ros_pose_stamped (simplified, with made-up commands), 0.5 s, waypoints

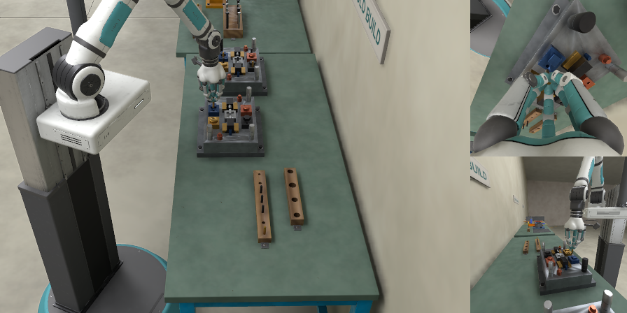R 258 490 1002, 4 3 -100, 98 18 5, 1, tips 0 -9 147, 9 -3 147, 5 7 149, -5 7 147, -8 -3 147. Base. Camera 1019 -1078 2164, -30 71 -64, 92 40 1
pose: {position: {x: 0.2579, y: 0.4901, z: 1.0017}, orientation: {x: 0.641, y: 0.767, z: 0.027, w: 0.006}}
gripper: {position: 0.0013}
thumb: {thumb_x: 0.0000, thumb_y: -0.0086, thumb_z: 0.1472}
index: {index_x: 0.0086, index_y: -0.0028, index_z: 0.1471}
middle: {middle_x: 0.0046, middle_y: 0.0073, middle_z: 0.1494}
ring: {ring_x: -0.0051, ring_y: 0.0071, ring_z: 0.1471}
little: {little_x: -0.0082, little_y: -0.0026, little_z: 0.1467}
base: {forward: 0.0000, left: 0.0000, turn_left: 0.000}

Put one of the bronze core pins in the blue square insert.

pose: {position: {x: 0.2561, y: 0.4911, z: 0.9890}, orientation: {x: 0.641, y: 0.767, z: 0.033, w: 0.006}}
gripper: {position: 0.0239}
thumb: {thumb_x: -0.0010, thumb_y: 0.0132, thumb_z: 0.1330}
index: {index_x: -0.0215, index_y: 0.0051, index_z: 0.1212}
middle: {middle_x: -0.0159, middle_y: -0.0205, middle_z: 0.1238}
ring: {ring_x: 0.0120, ring_y: -0.0160, ring_z: 0.1261}
little: {little_x: 0.0226, little_y: 0.0064, little_z: 0.1198}
